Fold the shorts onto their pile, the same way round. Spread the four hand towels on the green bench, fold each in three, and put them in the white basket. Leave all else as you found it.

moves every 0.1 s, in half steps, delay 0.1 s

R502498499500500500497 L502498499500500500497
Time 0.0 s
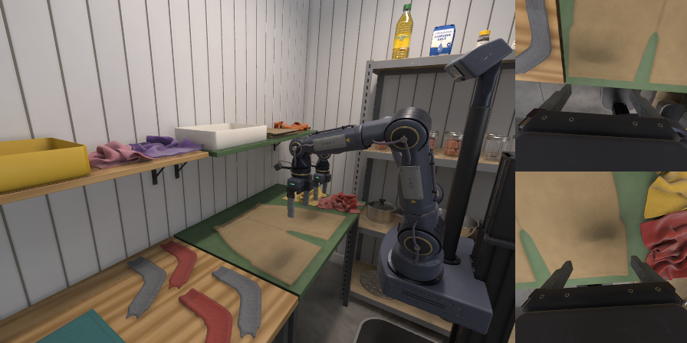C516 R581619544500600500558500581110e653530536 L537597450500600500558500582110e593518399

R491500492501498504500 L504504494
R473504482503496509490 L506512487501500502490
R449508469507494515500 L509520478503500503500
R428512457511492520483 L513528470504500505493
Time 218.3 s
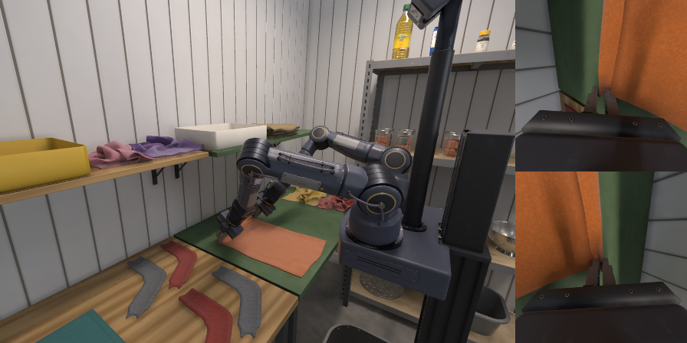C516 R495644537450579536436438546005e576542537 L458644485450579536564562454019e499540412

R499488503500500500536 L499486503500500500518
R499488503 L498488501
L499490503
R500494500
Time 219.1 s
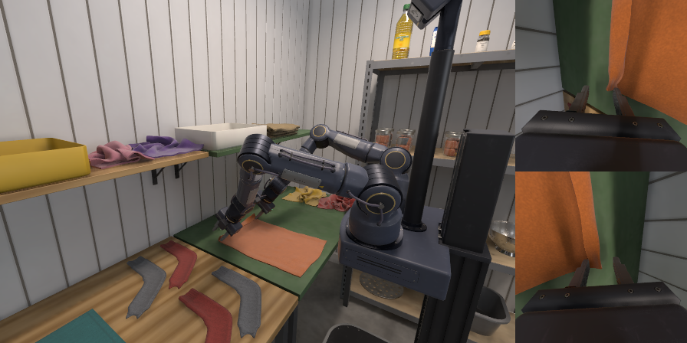C516 R494641537450579536436439546044e576540536 L457641485450579536564562454044e500537413

hold
R504500501 L504500499
L506500498
hold
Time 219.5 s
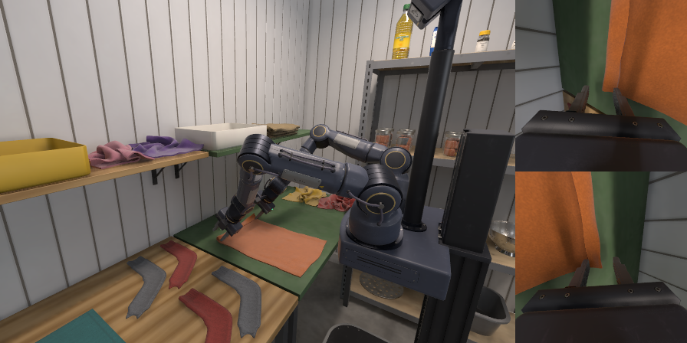C516 R494642537450579536436439546044e576540537 L457641485450579536564561454044e500537413

R504498499
hold
hold
R500494500 L502494499
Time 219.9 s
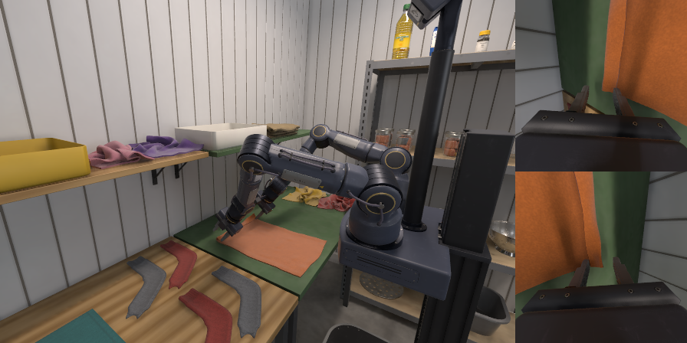C516 R494642537450579536436439546044e576540537 L457641485450579536564561454044e500537413

R500490500 L500490500
R500484500497500499500 L500484500497500499500
R500482500 L500480500
R499478503497500499500 L501478502497500499500
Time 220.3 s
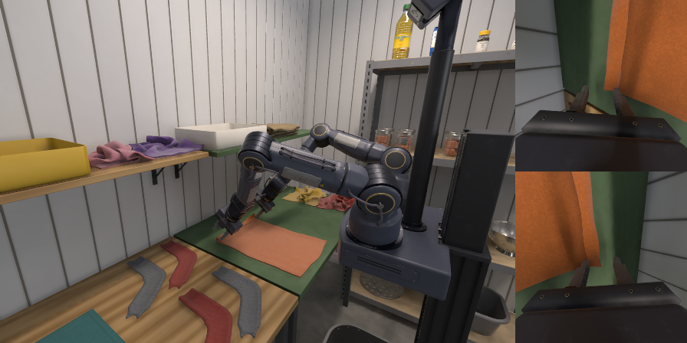C516 R494639537450580535435439546044e576538536 L457639485451580535565561454044e501534414

R499480503499500496500 L499480503
R498482501 L499484503499500498500
R500488500 L500488500499500498500
hold
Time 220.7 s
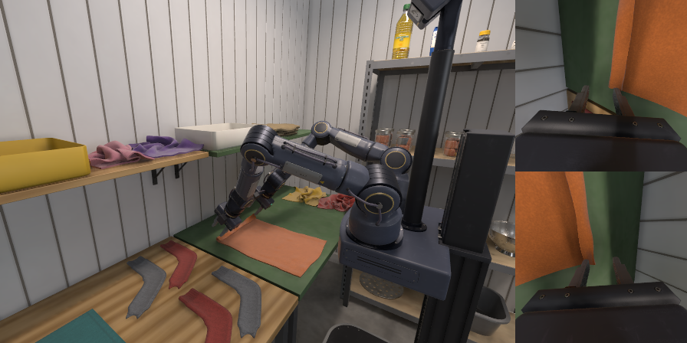C516 R493636538452581534434441547044e577536536 L456636486452580534566559453044e502531415

hold
hold
R504500499498502501500 L504502499
R505504496497502499500 L505506496497500499500
R507508496 L507508496
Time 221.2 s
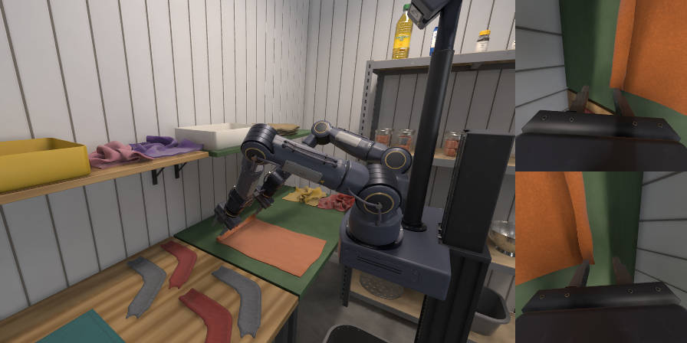C516 R493636538452581534435441548044e577536536 L457636486452581534566559453044e502531416

R507508496 L508508497499500498500
R507508496499500498500 L509510497499500498500
R507508496 L508510497499500498500
R505510496497500499500 L507510496497500499500
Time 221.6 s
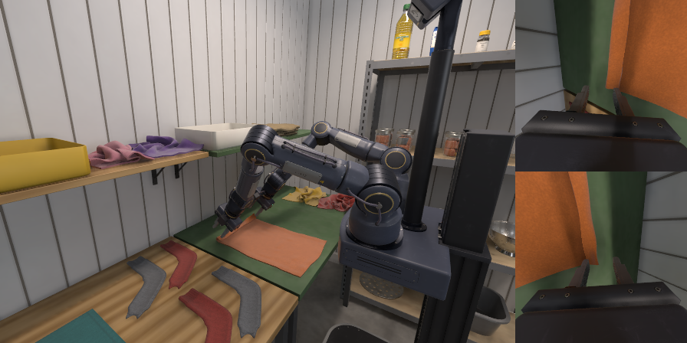C516 R494638537453582534434442548044e577537536 L457638485453582533566558453044e502531416

R505510496 L507510496497500499500
R503510497499500498500 L506510500499500498500
R505510496 L506510500499500498500
R504510499 L504510499
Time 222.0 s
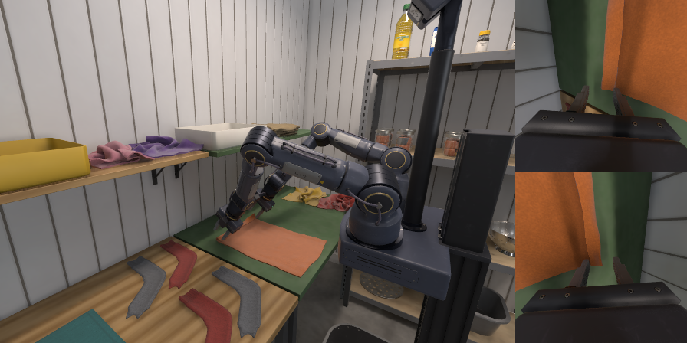C516 R495640536454583533433444549044e576538536 L458640485454583532567556452044e502533417

R501508502 L500508500
R497508503 L497506503
R495506504 L495506504
R495506504 L496506506
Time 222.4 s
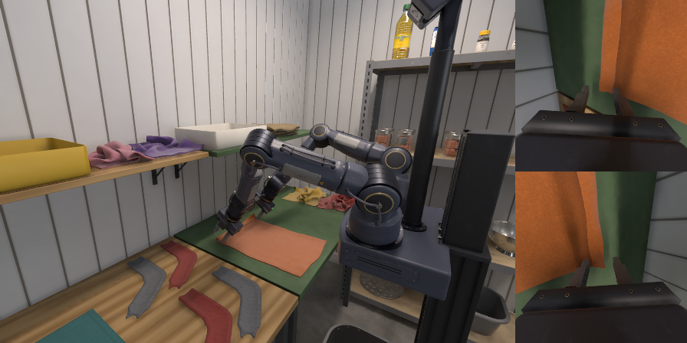C516 R495642536454583533433444549044e575540536 L458642485454583532567556452044e501534417

R494502506 L496504506
R492500507 L494500506
R492498507 L492498507
R493498504 L492498507
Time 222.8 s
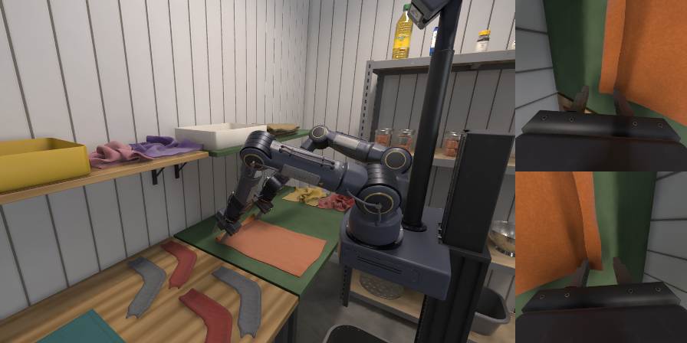C516 R493643538454583533433444549044e575542535 L456644486454583532567556452044e501536419

R492496507 L492496507
R494498506 L491498505
R494498506 L494498506
R494498506 L494498506
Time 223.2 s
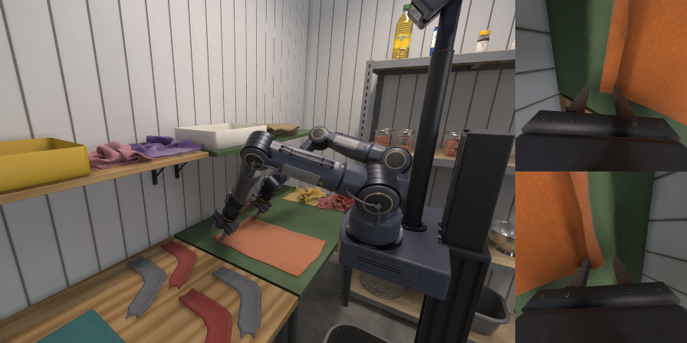C516 R491643539454583533433444549044e574542535 L454643488454583532567556452044e501536421

R491498505 L494498506
R491498505 L494500506
R492498507 L492498507
R494498506 L492496507
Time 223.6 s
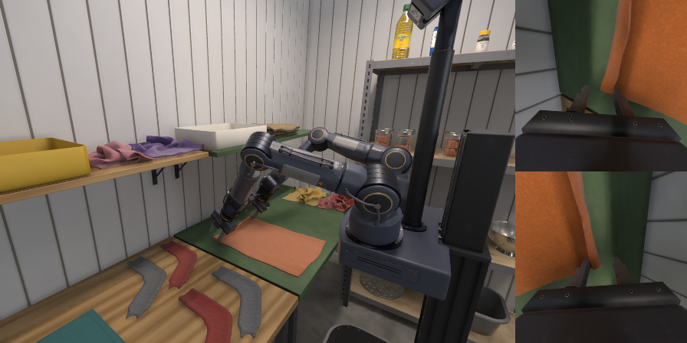C516 R489643540454583533433444549044e574543535 L452644489454583532567556452044e502537422

R494498506498500501500 L492496507
R492498507 L494498506
R492498509500500500500 L494500506
R494498506 L493498504
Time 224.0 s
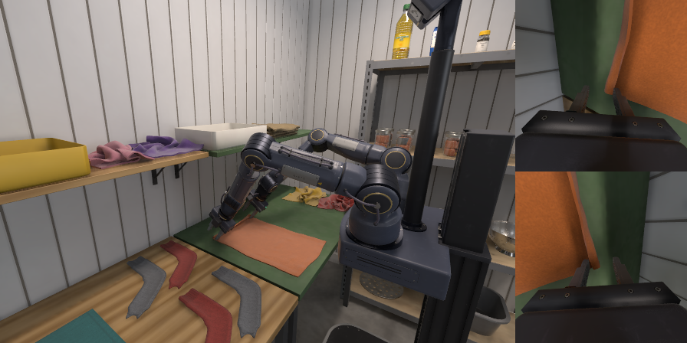C516 R487643542454583532433444549044e574545535 L450643491454583532567556452044e502538423

hold
hold
hold
hold
hold
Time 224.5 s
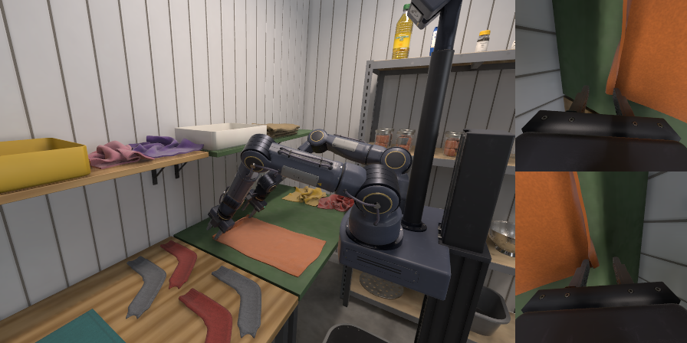C516 R486643543454583532433444549044e573545535 L449643491454583532567556452044e501538424

R498498501 L499498503
R495498504 L496498506
R490500508501500502500 L491498510
R487498511e496520501 L487498511501500502500
R485498511503498501500e496520499 L485498511503500503500
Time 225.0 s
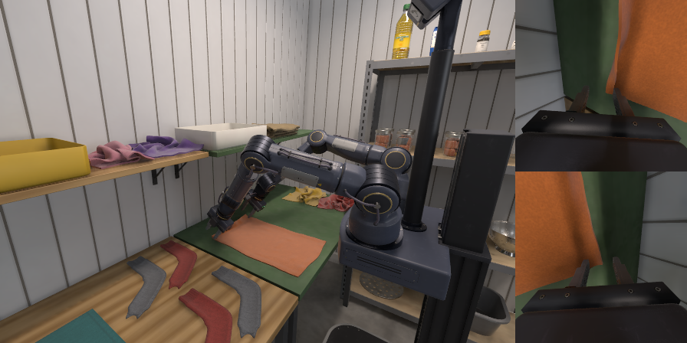C516 R484643544454583532433444549044e573547535 L448643493454583532567556452044e501539424

R485498511503498503500e495518497 L486498513
R485498511e492520496 L485496511
R486496513 L485496511501500504500
R489492510503500501500 L489492510
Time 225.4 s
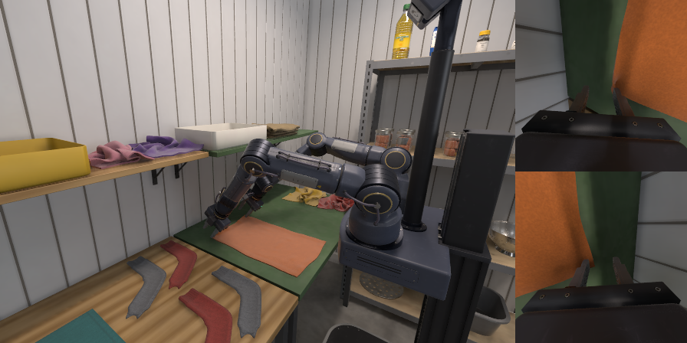C516 R480643547453582533434442547044e572550534 L443643495453582533567557452044e501543425

R492488507503500503500 L492488509503500503500
R493482504504500505500 L494482506503500503500
R495478504 L497478503503500503500
R498482501501500504500 L499480503503500503500
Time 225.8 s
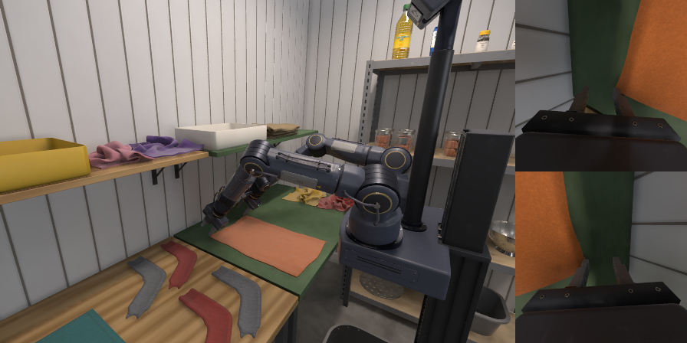C516 R478641548451580535435440546044e572549534 L441641497451580535565560453044e501542426

R501486502 L500486500
R501492502 L500492500501500502500
hold
hold
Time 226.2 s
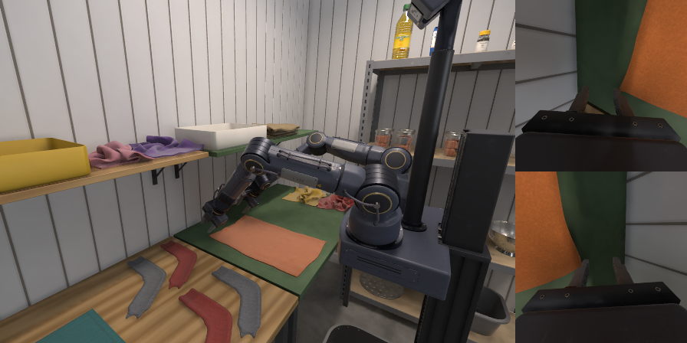C516 R477638549450579535436439546044e572548534 L441638498450579536564561454044e501541426

hold
R517494488499500498500 L519494487497500499500
R535490473498500494500 L535490473496500495500
R555486458495500491500 L558486459493500492500
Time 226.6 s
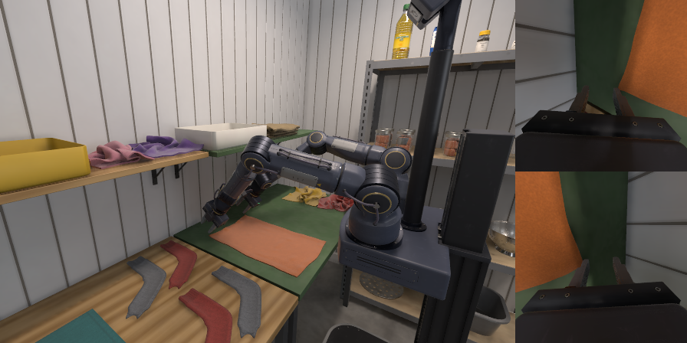C516 R479638547451580535435440546044e572547534 L443638496451580535565560453044e502540425

R569486449492500490497e522456516 L571486449492498488497e506454468
R578486444490500489500e527456516 L578486444491500486500
R578488442489500487500e523460511 L579490442491500486500
R579492442490500484500e522464508 L581492441489500487500
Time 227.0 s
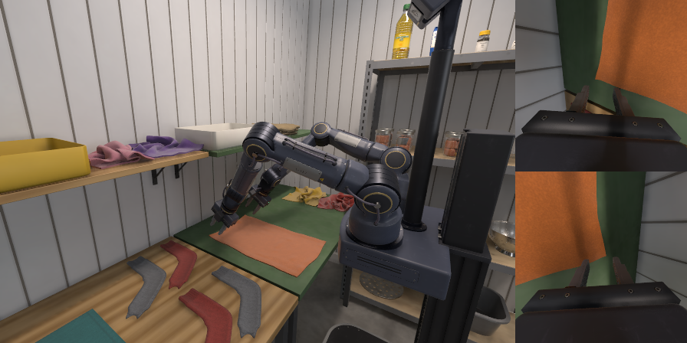C516 R493635537457585530431447549044e577537536 L456635486458585530570552451044e503529419

R579494442490500484500 L579494442489500485500
R581496441488500483500 L581496441488500483500
R581498439488502483500 L581498441488500483500
R579504442488502483500 L579502442488500483500
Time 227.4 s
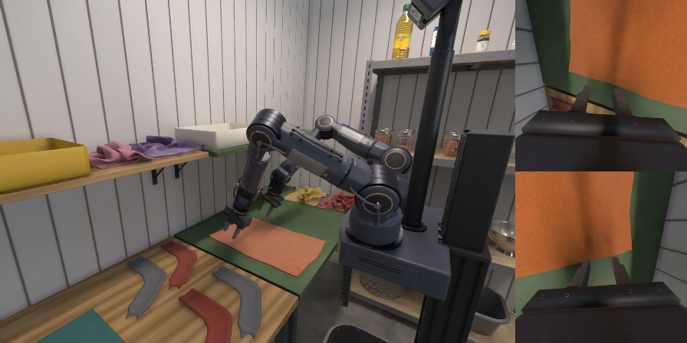C516 R509634525467591524425459553041e581529537 L473634473467591523575541447041e506520413

R577508440485500482500e511492507 L578508442487500481500
R579510440485500480500e510498509 L579512442485502482500
R581514439487500479500e504502507 L579514442485502482500
R579518442487502481500e502506506 L578516442487500479500
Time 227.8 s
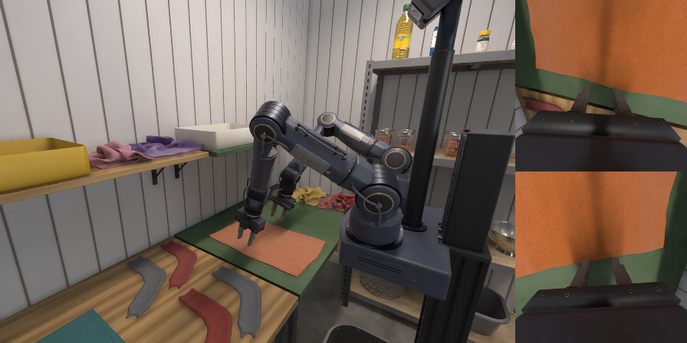C516 R525636512479597515421474556041e583526538 L489636461479597515578526443041e508515409

R576520443485502480500 L576520445484500478500
R567524448482500477500 L568524452483502476500
R555526458481500475500 L556528460481502475500
R534534476488500483500 L532534476488500483500
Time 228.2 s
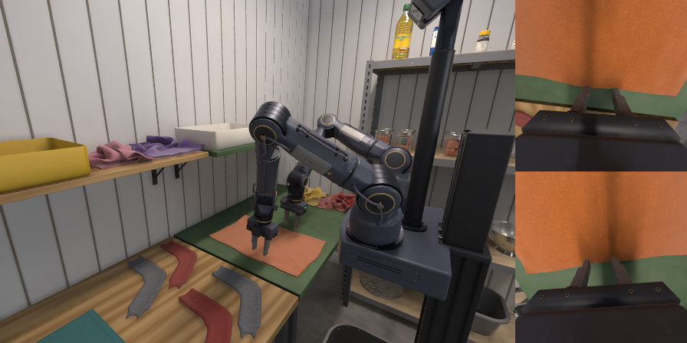C516 R541641500496600503419495559041e583530540 L504641450497600502581504441041e507517405

R514538491 L514538491
R504526499 L504526499
R500508500
hold
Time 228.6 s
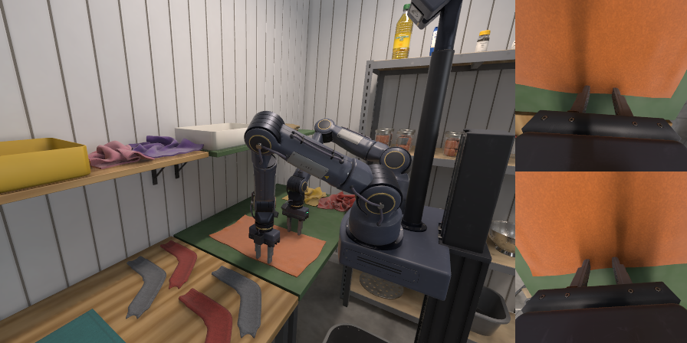C516 R542647499499600501419499559041e581534540 L506647449500600500581500441041e505522407

hold
hold
hold
L500498500
hold
L500498500
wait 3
R502500499 L502500499
R502502499 L502502499
R502504499 L502504499
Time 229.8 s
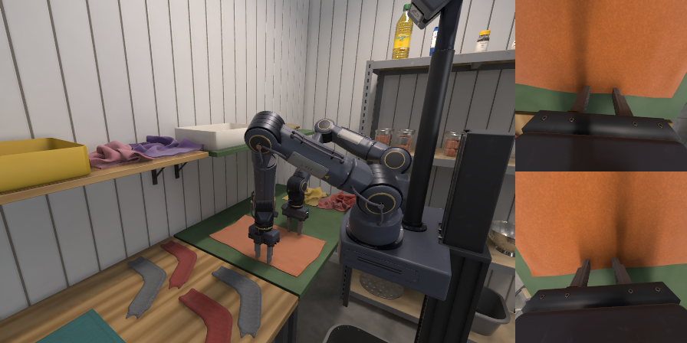C516 R542647499499600501419499559041e581534540 L505647449500600500581500441041e505522407

R502506499 L502504499
R502506499 L503504501
R502506499 L503504501
R502504499500500500497 L502506499500500500497
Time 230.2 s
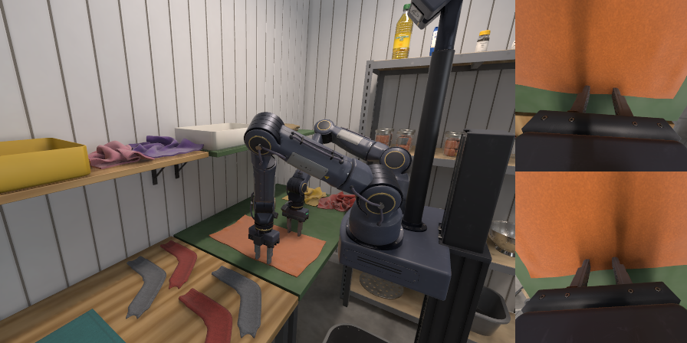C516 R542648499499600501419499559041e581535540 L505648449500600500581500441041e504523408

R502506499 L502506499500500500496
L502506499500500500508
R502504499500500500496 L502504499
hold
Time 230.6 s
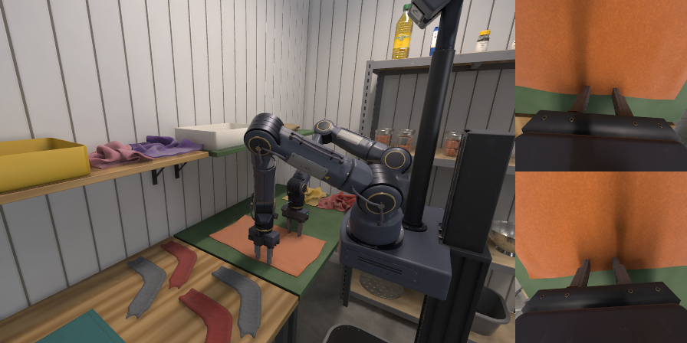C516 R542649499500600501419499559038e580535540 L505649449500600500581500441041e504523408

R503504501500500500503
hold
hold
hold
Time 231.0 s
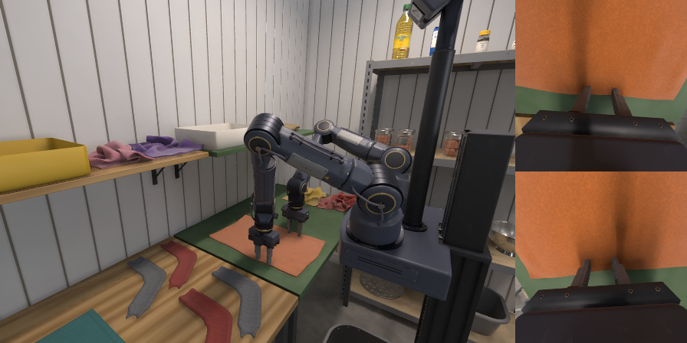C516 R542649499500600501419499559040e581535540 L505649449500600500581500441039e504523408

hold
hold
R502504499500500500492 L502504499500500500494
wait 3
R503504501
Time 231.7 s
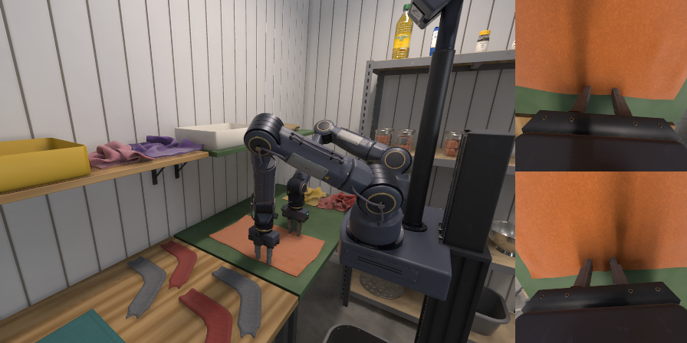C516 R542649499500600501419499559032e581535540 L505649449500600500581500441039e504523408

hold
R503504501500502500495 L504502499500500500493
hold
L502504499
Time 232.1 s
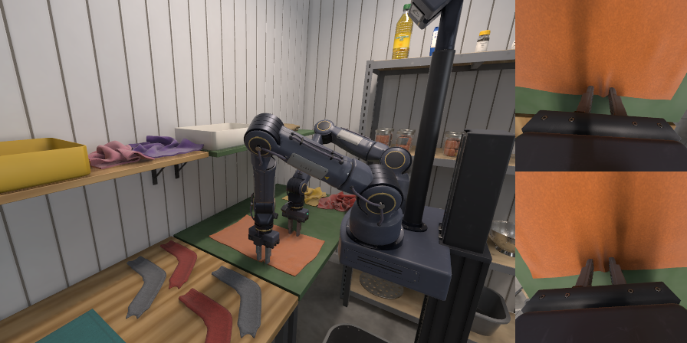C516 R542649499500600500419499559028e581535540 L505648449500600500581500441027e504523408

hold
R503504501500500500493 L502504499500500500495
hold
hold
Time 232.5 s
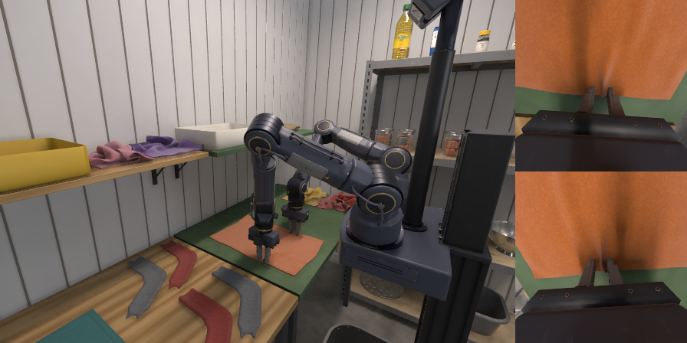C516 R542649499500600500419499559021e581535540 L505649449500600500581500441022e504523408

R502506499
R502506499500500500494 L504504499500500500493
R503504501
R503504501
hold
R503504501500500500494 L501504497498500501494
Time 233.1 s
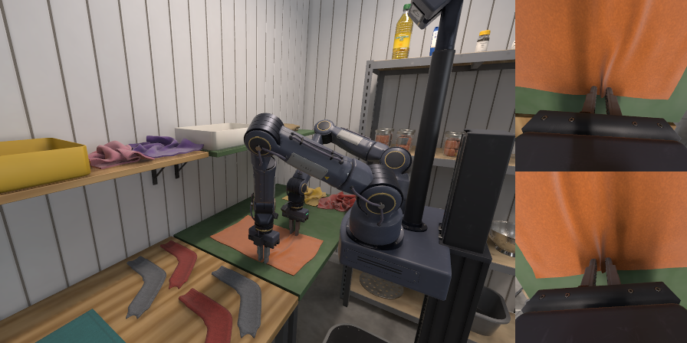C516 R542649499500600500419499559016e581535540 L505649449500600500581501441016e504523408

hold
hold
hold
R503506501502500499495 L502504499500498500496
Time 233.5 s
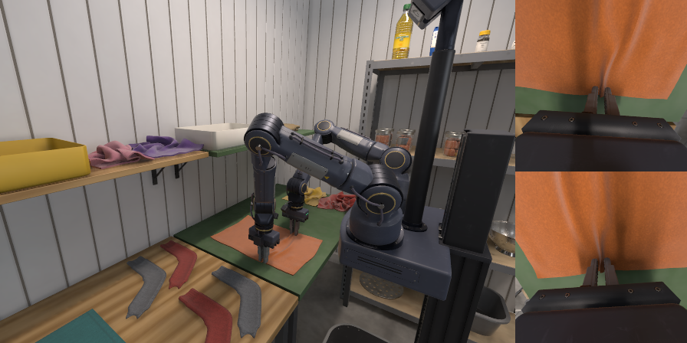C516 R542649499499600500419499559011e581535540 L505649449499600500581500441011e504523408

hold
R504504499500500500500 L502504499500500500500
hold
hold
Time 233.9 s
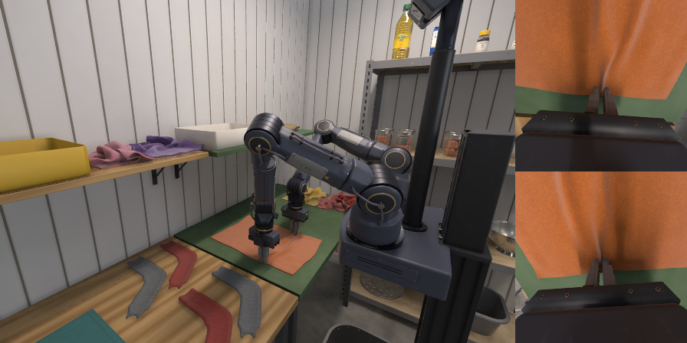C516 R542649499499600501419499559006e580535540 L505649449500600500581500441007e504523408

R504504499500500500490
hold
R504506499 L502502499
hold
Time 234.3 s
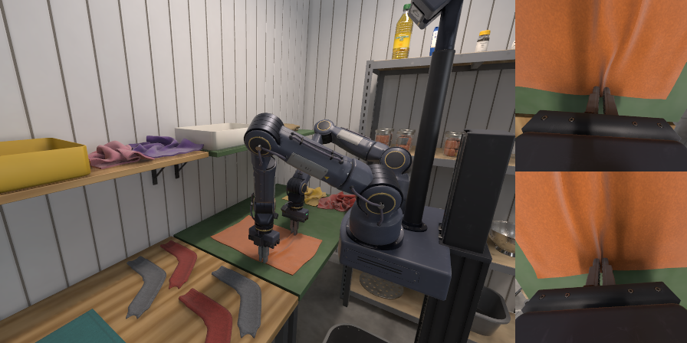C516 R542649499499600501419499559004e580535540 L506649449500600500581500441007e504523408

R504504499 L502504499
hold
hold
hold
hold
R504506499
hold
hold
R504504499
hold
hold
hold
R504506499
hold
hold
R504504499
hold
hold
hold
R504506499
hold
hold
R504504499
hold
hold
hold
R504506499
hold
hold
R504504499
hold
hold
hold
R504506499
hold
hold
R504504499
hold
hold
hold
R504506499
hold
hold
R504504499
hold
hold
R504506499
hold
R504504499
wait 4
R503494501501500502500 L500494500503500503500
R499480503504500505500 L497480503504500507500
R494462506507500508500 L491462505508498510500
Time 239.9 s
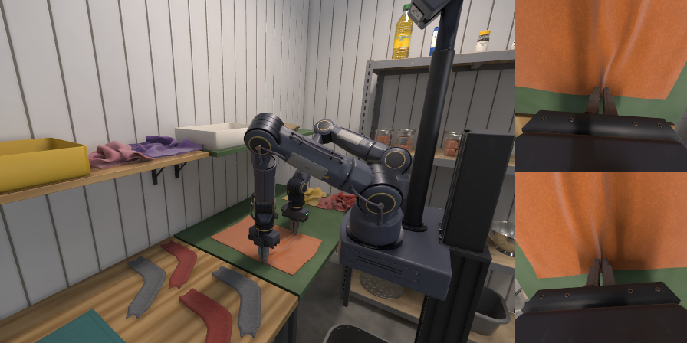C516 R542648499498600501419498559004e581533539 L505648449498600501581502441006e505521408

R487448511508500512500 L488448508508498512500
R482444515508498512500 L485444511511498513500
R479444518509498514500 L480444515511500513500
R477448518511498513500 L477448518511500513500
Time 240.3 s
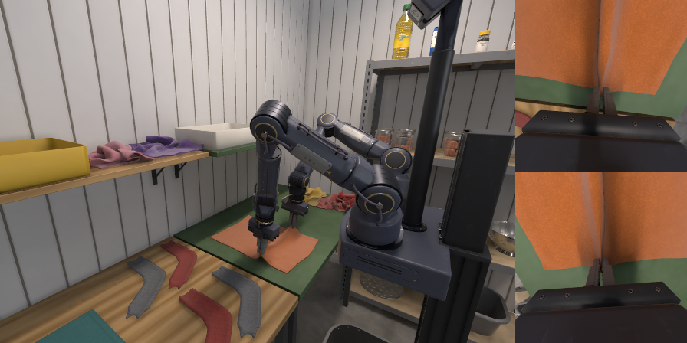C516 R539638502491599507419488558004e584524538 L502637451490599508581513443006e511511405

R471448520512500517500 L474448522510500516500
R468452524512500517500e515472495 L470452523510500516500
R465454527512500517500 L466454524512500517500
R463458529511500515500 L465458527512500517500
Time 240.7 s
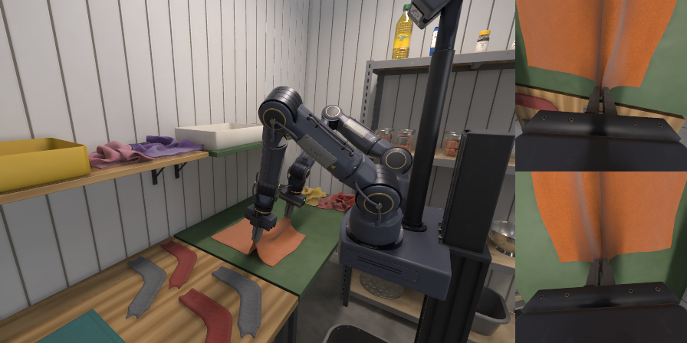C516 R533628506481597514421476556004e587518536 L497628455481597514579524444006e515506404

R463458527512500517500 L463458527512500517500
R463458527513500519500 L461458528512500517500
R463456527513500521500 L461456528515500518500
R465454527513500519500 L465454527512500517500
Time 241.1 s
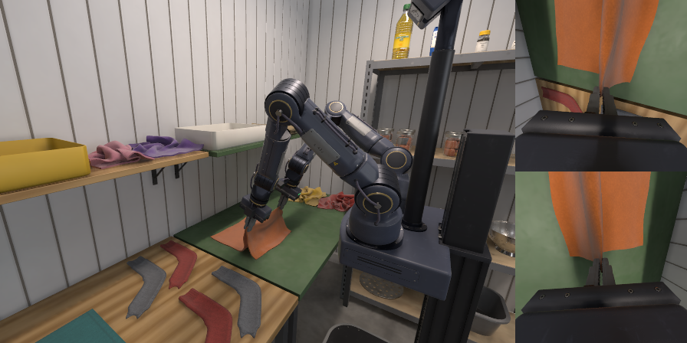C516 R525620511470593522424463554004e589513534 L489620460469593522575538446006e518502403

R468456524511500515500 L470454523510500516500
R475462519510500511500 L477460518509500514500
R483470512508500510500 L484470514508500512500
R494482506504500507500 L492484507
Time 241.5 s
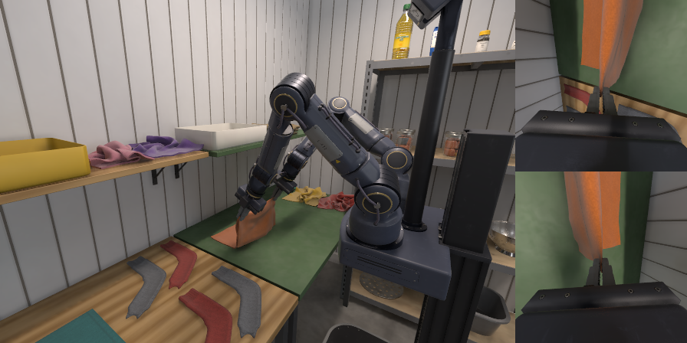C516 R518611517460587529429451550004e591509532 L482611466459587529570550450006e521499402

hold
R502498499501500502500 L502498499
hold
hold
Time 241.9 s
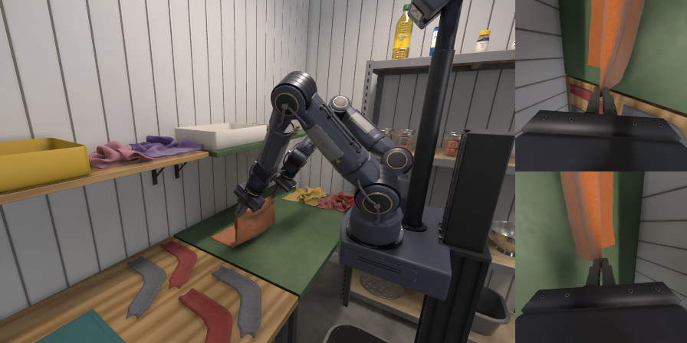C516 R517609517457585530430448549004e592508532 L481609467457585531569553451006e522498402

hold
hold
hold
L501500497
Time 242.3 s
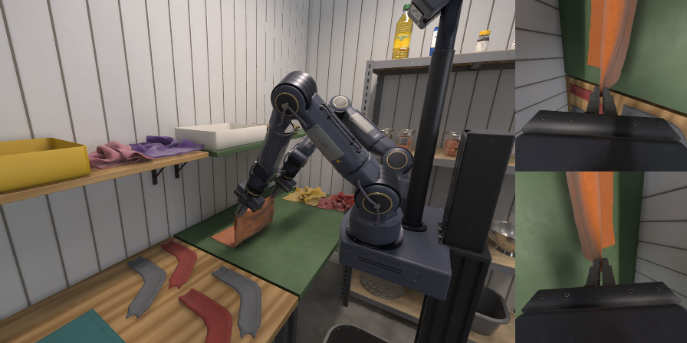C516 R517609517457585530431447549004e592508532 L481609466457585531569553451006e522498402

hold
hold
hold
hold
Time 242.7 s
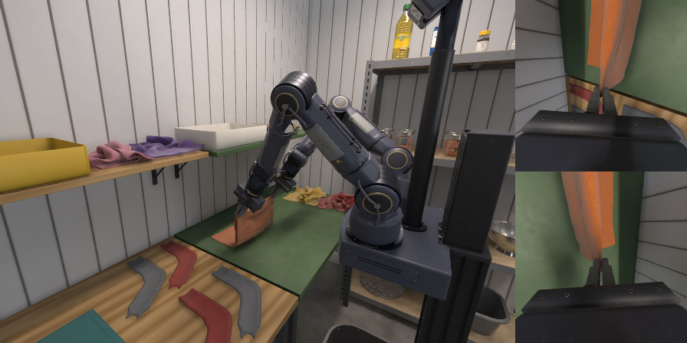C516 R517609517457585530430448549004e592508532 L480609466457585531569553451006e522498401

hold
hold
hold
hold
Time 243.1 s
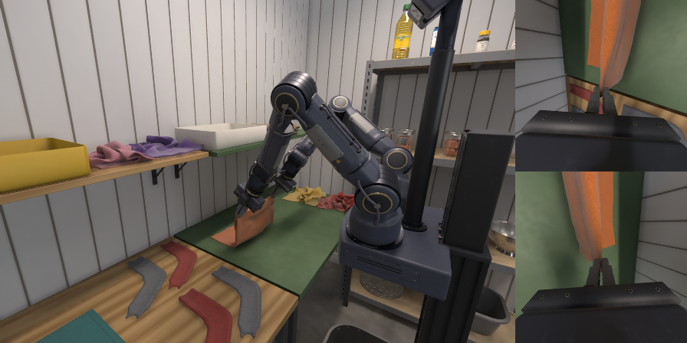C516 R517609517457585530431448549004e592508532 L480609466457585531569553451006e522498402

R513502494 L513502494
R523508488500500500500 L525508485
R535514478 L538514476499500498500
R543520471499502498500 L547518471
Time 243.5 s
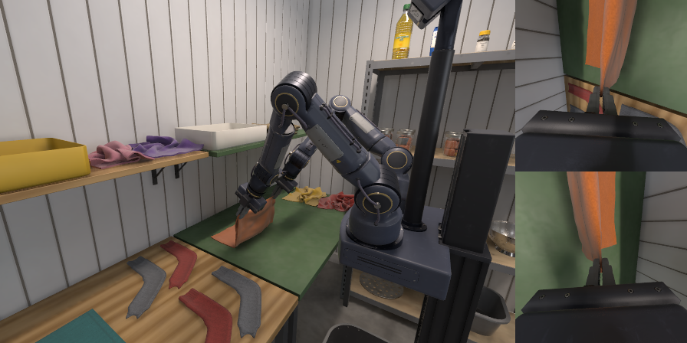C516 R520610516457585530430448549004e592507531 L483610464457585531569553451006e522498400

R550522466497502497500e496506501 L550522466497500497500
R550524466496500495500 L549524464496500495500
R550526466496500495500 L549526464496500495500
R547528465496500495500 L550528466496500495500
